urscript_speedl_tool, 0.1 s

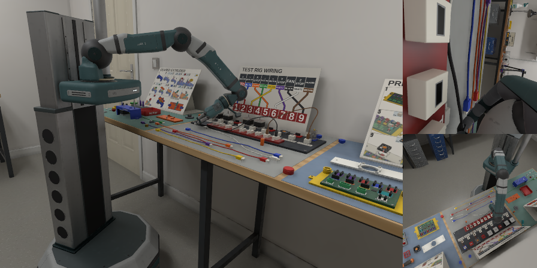R -4 270 1145, -66 64 39, -51 0 -86, 0, tips 16 37 123, 16 58 124, 6 44 69. Base. Camera 297, 1 27 96, 100 -3 0

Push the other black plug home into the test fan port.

speedl(in_tool([-0.147, -0.003, -0.124, 0.00, 0.00, 0.00]), a=5)
rq_move(255)
set_thumb([0.000, -0.033, 0.012])
set_index([0.001, 0.037, 0.009])
set_middle([0.000, 0.001, -0.010])
set_base([0.000, 0.000, 0.00])
